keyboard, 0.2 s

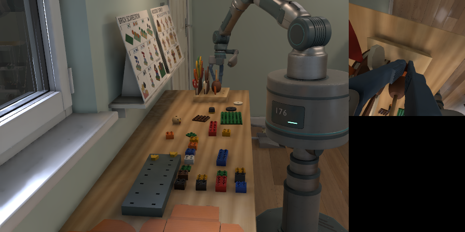R 227 502 2091, -8 98 -15, 98 4 -21, 5. Base. Camera 569, -1 31 95, 100 4 0

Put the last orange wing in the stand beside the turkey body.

> f2 x5
